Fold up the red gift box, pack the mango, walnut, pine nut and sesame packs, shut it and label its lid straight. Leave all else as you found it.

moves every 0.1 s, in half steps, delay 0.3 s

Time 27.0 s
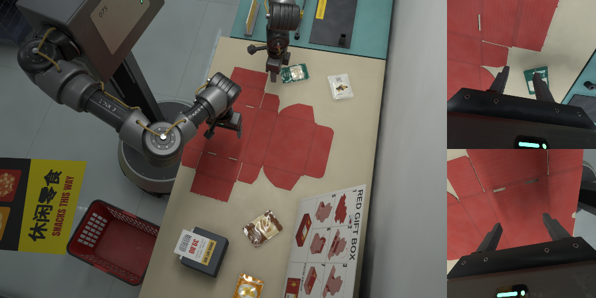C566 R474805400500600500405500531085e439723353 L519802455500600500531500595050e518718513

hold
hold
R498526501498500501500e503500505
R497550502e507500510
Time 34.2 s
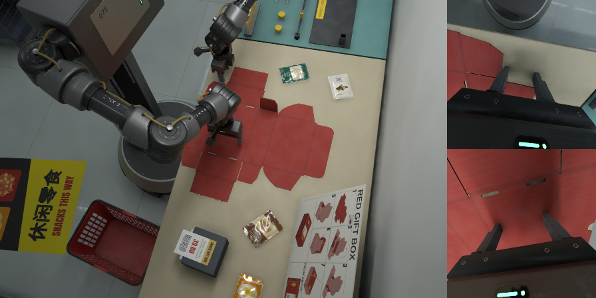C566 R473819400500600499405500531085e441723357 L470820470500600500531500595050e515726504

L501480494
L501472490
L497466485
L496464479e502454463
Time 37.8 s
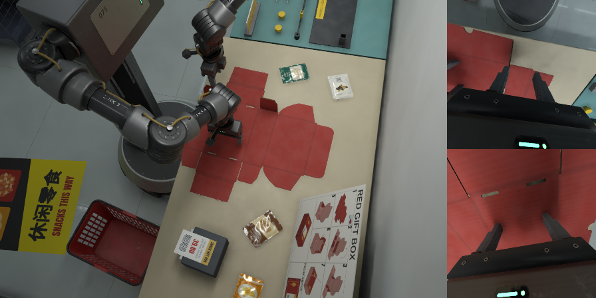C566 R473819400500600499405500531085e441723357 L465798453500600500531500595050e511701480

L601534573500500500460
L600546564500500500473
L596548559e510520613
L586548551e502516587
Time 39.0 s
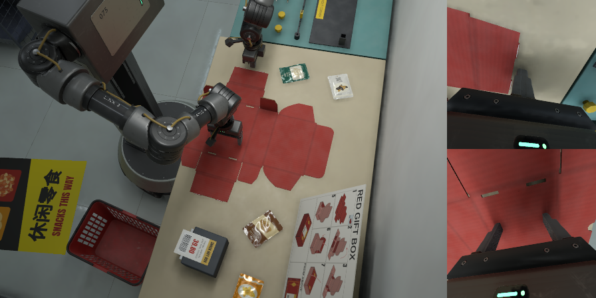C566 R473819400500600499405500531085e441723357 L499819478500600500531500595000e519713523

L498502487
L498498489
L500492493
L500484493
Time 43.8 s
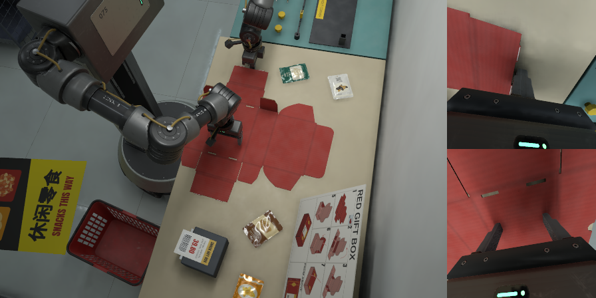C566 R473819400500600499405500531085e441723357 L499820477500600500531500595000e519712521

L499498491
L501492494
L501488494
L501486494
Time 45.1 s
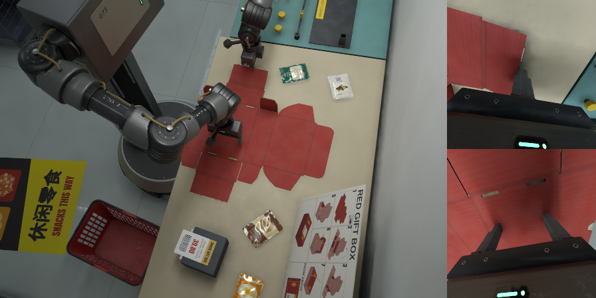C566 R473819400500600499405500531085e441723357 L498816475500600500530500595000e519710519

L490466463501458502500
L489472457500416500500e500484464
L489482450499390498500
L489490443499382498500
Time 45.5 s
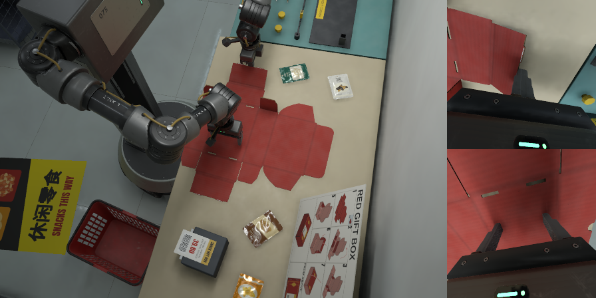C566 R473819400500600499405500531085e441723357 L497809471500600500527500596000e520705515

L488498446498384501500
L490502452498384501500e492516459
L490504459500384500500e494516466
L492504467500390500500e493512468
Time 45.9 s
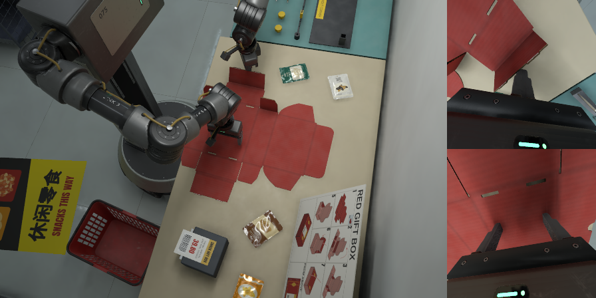C566 R473819400500600499405500531085e441723357 L494805462500600500457500590000e519706507

L497506485500426500500e497516492
L506510506e502512513
L510516519e504510524
L511524524e503514527
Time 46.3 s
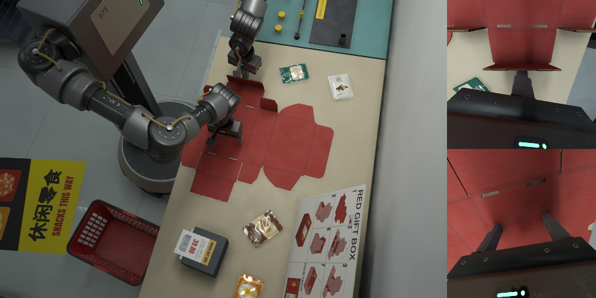C566 R473819400500600499405500531085e441723357 L491806455500600500407500537000e518709502

L509532521e502518521
L507536514
L504542507
L504542502
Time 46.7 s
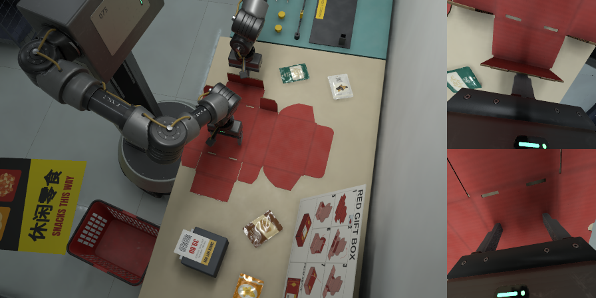C566 R473819400500600499405500531085e441723357 L493809459500600500405500531000e518712506

L502536499
L501526494
hold
hold
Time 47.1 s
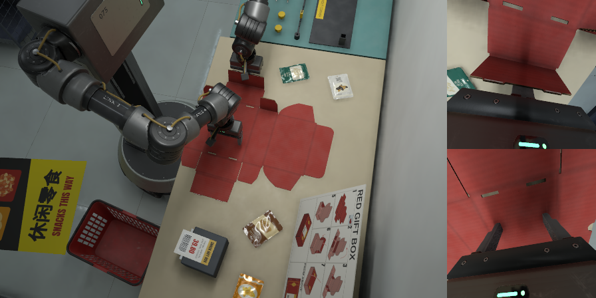C566 R473819400500600499405500531085e441723357 L493817461500600500405500531000e518717507

L502502499
hold
hold
hold
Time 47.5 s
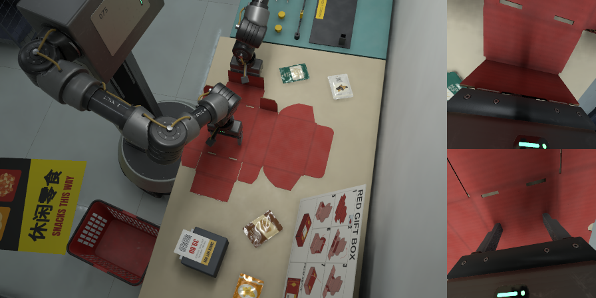C566 R473819400500600499405500531085e441723357 L493819460500600500405500531000e517718506

hold
L502502496
hold
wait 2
L500502493
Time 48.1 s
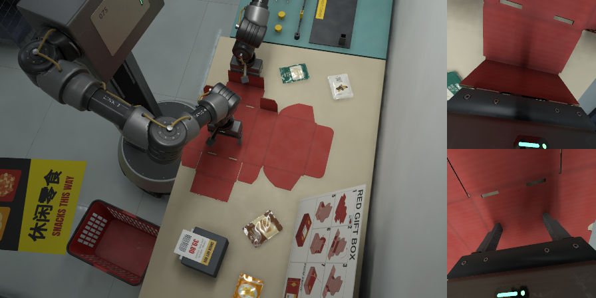C566 R473819400500600499405500531085e441723357 L493819460500600500405500531000e517718506

L498502489
L498500489
L498494489
L498486489
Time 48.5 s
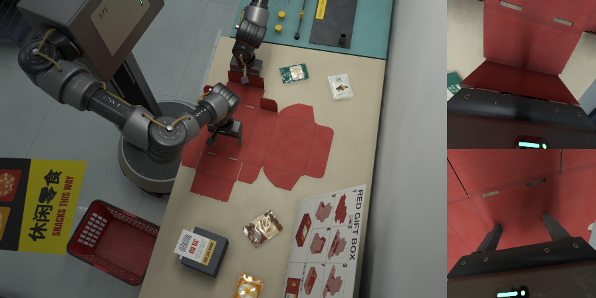C566 R473819400500600499405500531085e441723357 L493819459501600500405500531000e517718505

L498478487
L496470483
L495464477
L492462469
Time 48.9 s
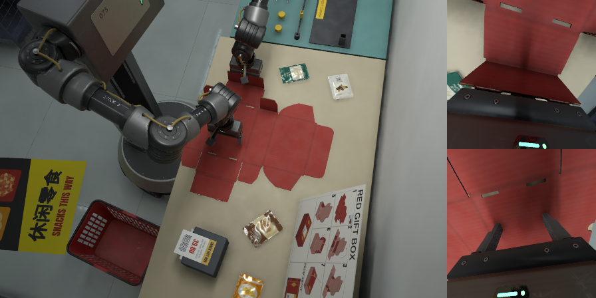C566 R473819400500600499405500531085e441723357 L493817459501600501405500531000e517717505

L489462462
L485464452
L483470444497500502500
L484478443e490480452
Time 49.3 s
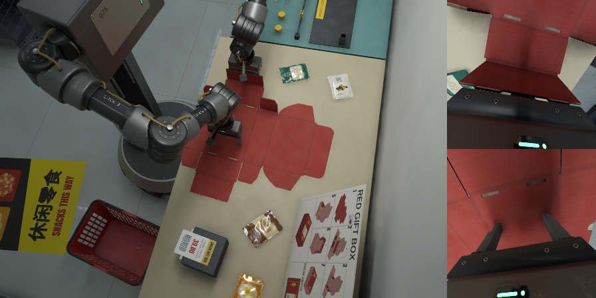C566 R473819400500600499405500531085e441723357 L492809456501600501405500531000e517712502

L485482445
L488488453
L490490466
L502480496
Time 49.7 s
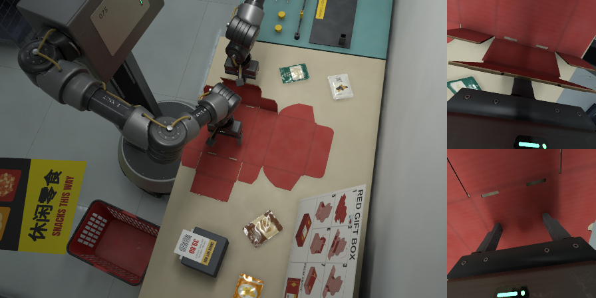C566 R473819400500600500405500531085e441723357 L489804446500600500405500531000e516708493

L512462526
Re498514504 L518440546e516438547
L516426542500500500540e510418541
L501432494500500500540e497424495
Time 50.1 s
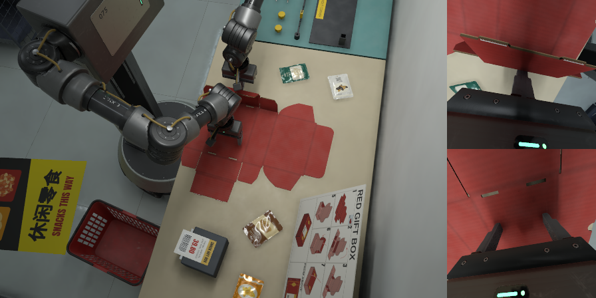C566 R473819400500600500405500531085e441723357 L488799444500600500405500531000e516705492

R498512501500500500465 L483454442501500502540
R497474499 L473496408501500502540
R498432494500496500500e506442484 L468536404501500502540
R505412468500474500500e501410468 L468558408500500500540
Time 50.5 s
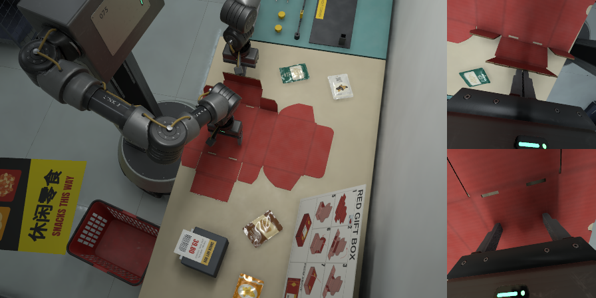C566 R473819400500600499405500531085e441723357 L488786445500600499405501531016e516691492

R504424440500448500500e485414455 L468564416500500500540
R504450408500424500500e472432447 L474576436
R506474389500410500500 L483590456
R511494382501404502500 L493602478
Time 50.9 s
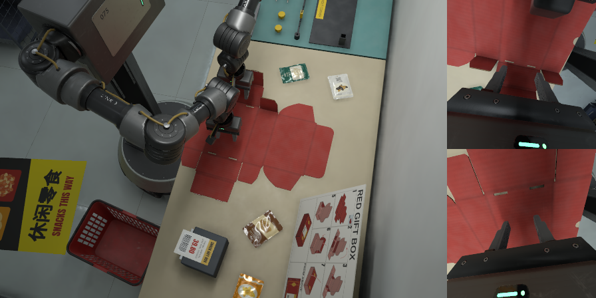C566 R474806394500600499401500515050e441710352 L482795427499600500405499531074e508699474

R519504387500402500500 L501596494e483566489
R528520393500402500500 L502570503e488542493
R534534399500402500500 L501540504e493522497
R537546399500402500500 L499522503e497514499
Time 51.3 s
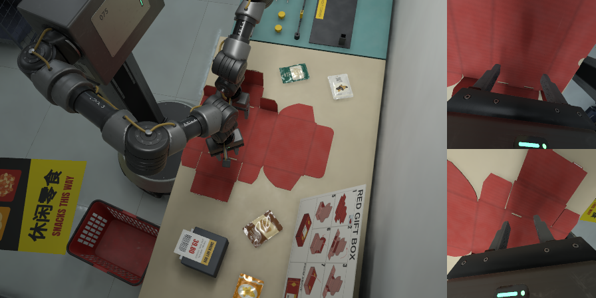C566 R476803372500600500411500454050e434702342 L480814420499600501405499531085e503713467

R537546404499406498500e508530512 L500516500e498514501
R526532435499438498500e506528508 L502516499
R512514475499472498500 L502518499
R505504497
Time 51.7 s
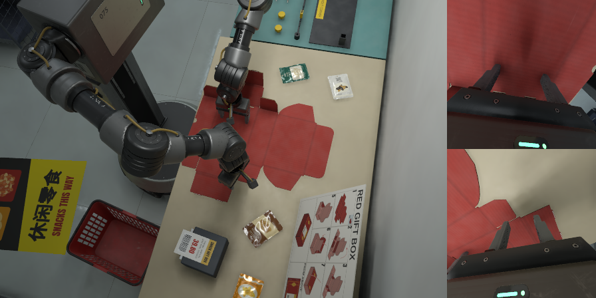C566 R483810352500600500458500409050e434704342 L480819421500600500405500531084e502716467

hold
hold
hold
R502502499
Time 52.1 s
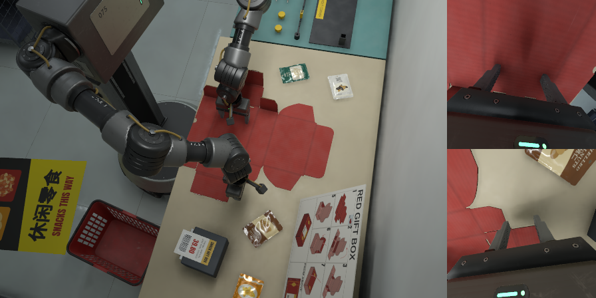C566 R484812349501600500470500405050e434706343 L480819421500600500405500531084e502717467

hold
hold
R505504497
hold
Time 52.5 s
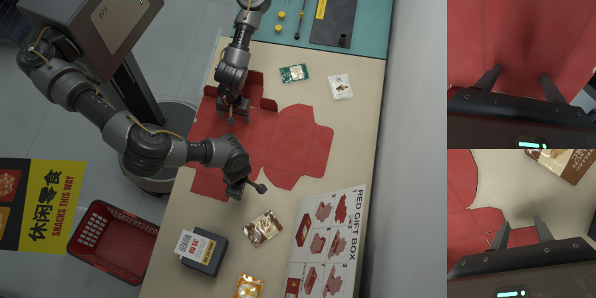C566 R484812349501600499469500405050e434706343 L480819421500600500405500531084e502717467

hold
R502504499
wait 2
R503526498
R502546499e499546506
R500548500
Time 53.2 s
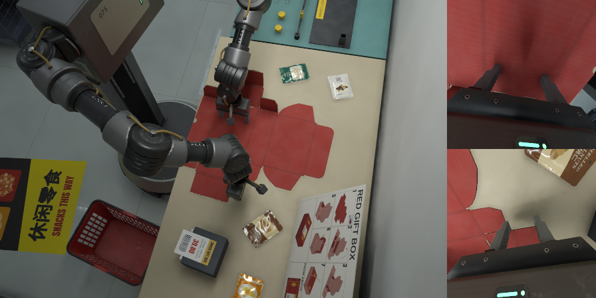C566 R484812349501600499469500405050e434706343 L480819421500600500405500531084e502717467

R504530502
R507514507
R509506513
R508498512
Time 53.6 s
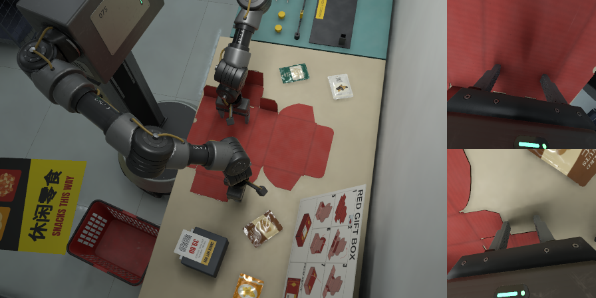C566 R484819349501600499469500405050e435713344 L480819421500600500405500531084e502717467

R505492504
R505484504
R506480506
R507474510
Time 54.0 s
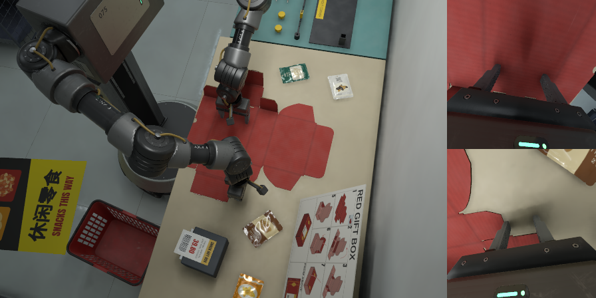C566 R485819351501600499469499405048e435713345 L480819421500600500405500531084e502717467

R507468514
R510464519
R512466526
R514466536
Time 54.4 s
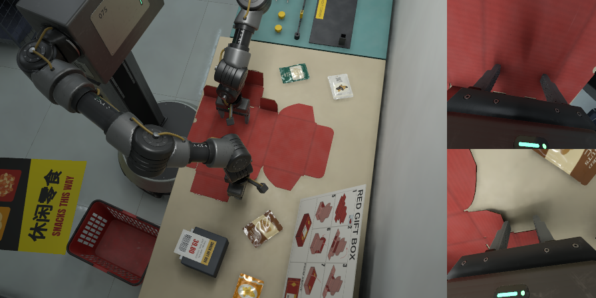C566 R485815351501600499469499405048e435709344 L480819421500600500405500531084e502717467

R518468546
R521476553
R523486557
R522496555
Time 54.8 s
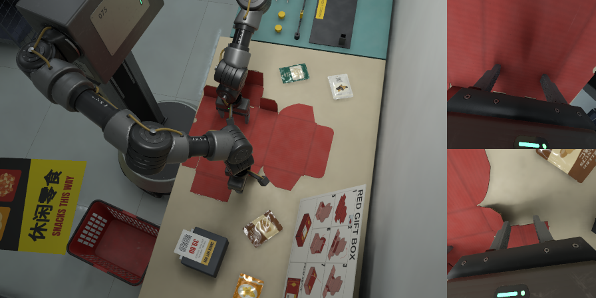C566 R486807356501600499469499405047e436704345 L480819421500600501405500531084e502717467

R520500552
R520508552
R519516550
R518526546
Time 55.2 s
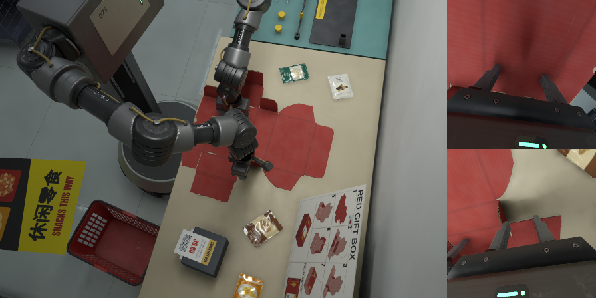C566 R490804367501600499469500405049e440704350 L480819421500600500405500531084e502717467

R516534539
R514538532
R510538522
R508538516
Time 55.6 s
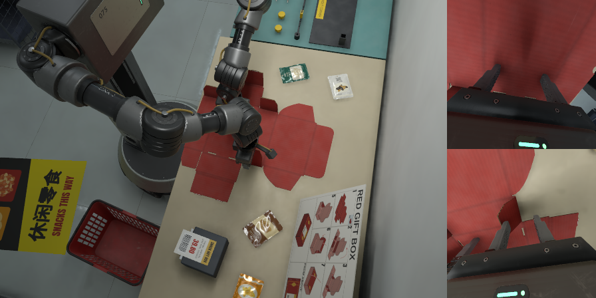C566 R493807376501600499469500405049e445708358 L480819421500600500405500531084e502717467

R506538513
R504532507
hold
R501476490
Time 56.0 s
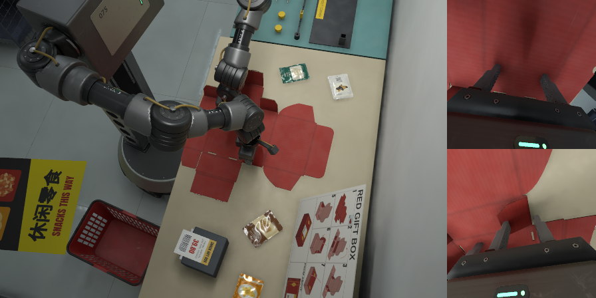C566 R495814381501600499469500405050e446713362 L480819421500600500405500531084e502717467

R495436474
R484408436
R474410409e460420425
R479440425 L502520499500500500500
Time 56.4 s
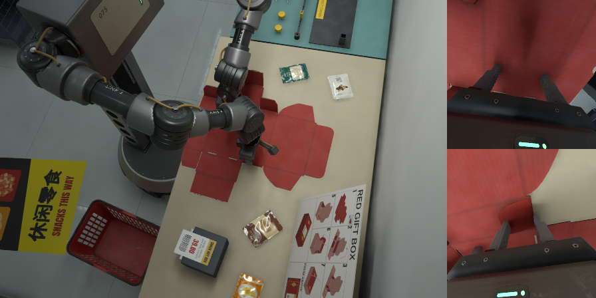C566 R495813381501600500469500405050e446710360 L480819421500600500405500531084e502717467

R490474463
hold
hold
hold
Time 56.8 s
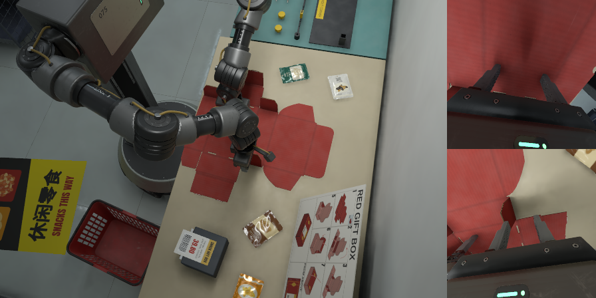C566 R490798368501600500469500405050e440699349 L480819421500600500405500531084e502717467

hold
hold
R504504495
hold
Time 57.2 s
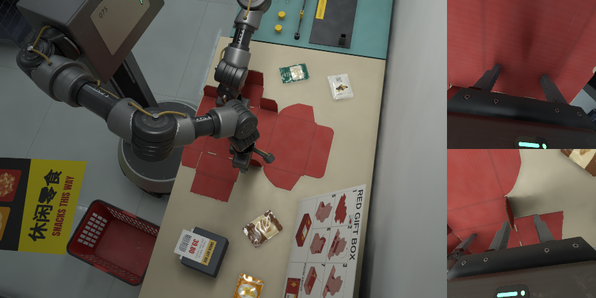C566 R490798368501600500469500405050e440699349 L480819421500600500405500531084e502717467

hold
hold
R456508467
R409516438
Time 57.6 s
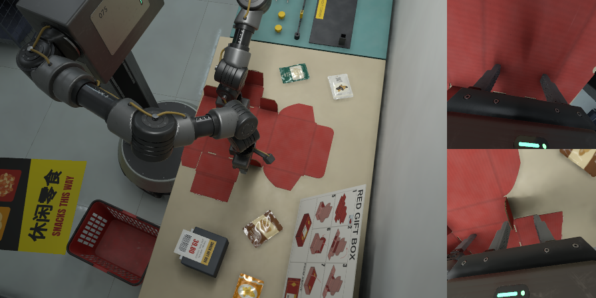C566 R490798367501600499469500405050e440699349 L480819421500600500405500531084e502717467

R373524428
R365530448
R364536487
R367542520
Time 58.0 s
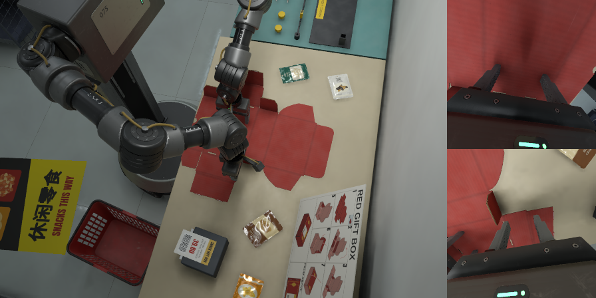C566 R476801359501600499469500405050e429699337 L480819421500600500405500531084e502717467

R372546539e444528463
R381546538e456530474
R413554528
R449562517
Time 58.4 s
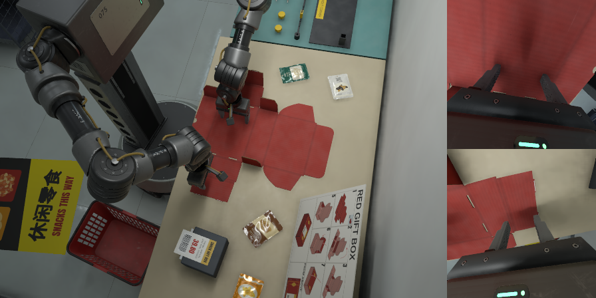C566 R449808360501600499469500405050e413704325 L480819421500600500405500531084e502717467

R481552508
R499532506
R508514509
R508506512
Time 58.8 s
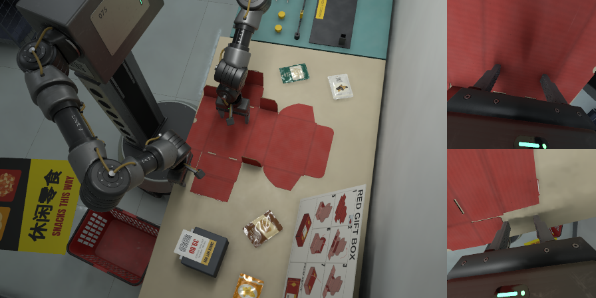C566 R436818364501600499469500405050e410712323 L480819421500600500405500531084e502717467

R508500512
R504492507
R504484502
R505480504
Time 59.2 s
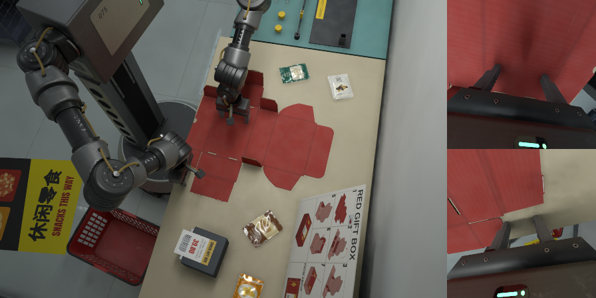C566 R437820366501600499469500405049e411713325 L480819421500600500405500531084e502717467

R507474507
R508468512
R509464518
R512464526
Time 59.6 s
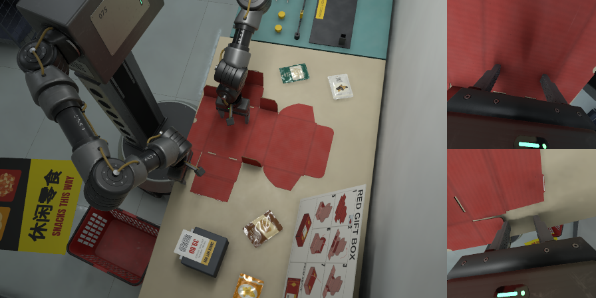C566 R437816367501600499469499405048e412711324 L480819421500600500405500531084e502717467

R516466535
R519468543
R521474551e544480531
R523484557
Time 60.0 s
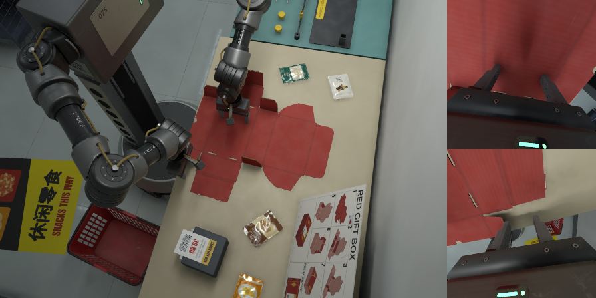C566 R438808370501600499469499405047e415706326 L480819421500600500405500531084e502717467

R522492555
R521498553
R519508550
R519516547
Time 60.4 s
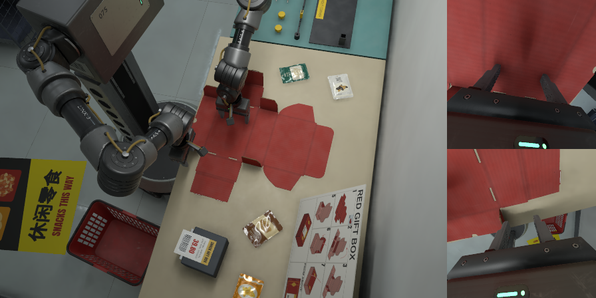C566 R442804381501600499469500405049e424703332 L480819421500600500405500531084e502717467

R519526543
R518534538
R514538532
R511536524
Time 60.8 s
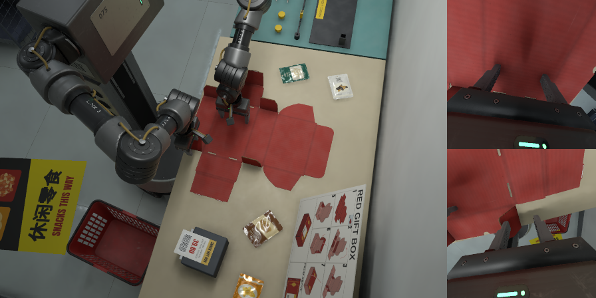C566 R445806391501600499469500405050e432707340 L480819421500600500405500531084e502717467

R508536516
R506536513
R504532507
hold
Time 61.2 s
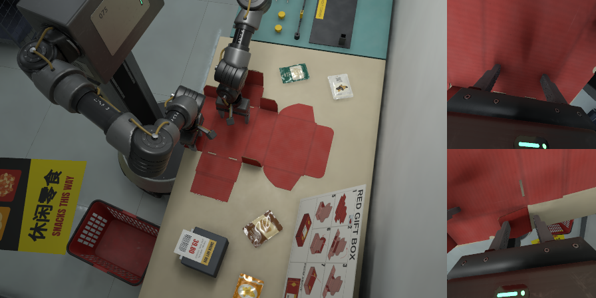C566 R447813396501600499469500405050e435713345 L480819421500600500405500531084e502717467

R501476490e499472491
R495436474e490438473
R484408436e460414443
R474408409e431414421
